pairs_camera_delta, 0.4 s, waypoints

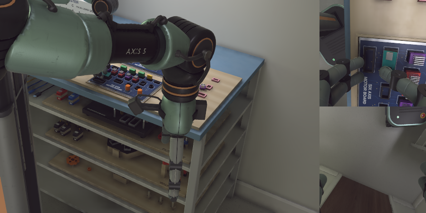R 23 101 784, -6 83 56, 0 -56 83, 126, tips 0 -75 146, 12 74 147, -12 74 147. L -201 -121 1508, -11 88 47, 47 -37 80, 20, tips 0 18 143, 12 -20 147, -12 -19 146. Base. Camera 1584, 6 -83 -55

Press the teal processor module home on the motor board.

R: position x=+1 y=-2 z=+2 rotation rx=-0.2 ry=-0.1 rz=+0.1 | L: position x=+1 y=+0 z=+3 rotation rx=-0.5 ry=-0.4 rz=+0.6 grip=+30 thumb thumb_x=+0 thumb_y=+30 thumb_z=+6 index index_x=+0 index_y=+0 index_z=+0 middle middle_x=+0 middle_y=-1 middle_z=+0 | base forward=-1 left=+0 turn_left=+0.0
